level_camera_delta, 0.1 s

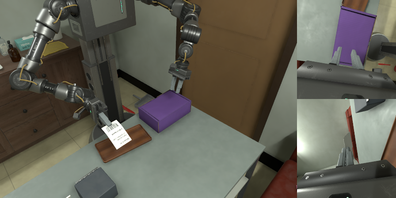R -200 641 668, 64 20 -74, -14 98 14, 0. L 108 661 935, -25 94 -23, -64 2 77, 30. Base. Camera 1609, -3 61 79, 100 5 0

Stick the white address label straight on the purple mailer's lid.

R537495546500501499502 L500500500 B500500500
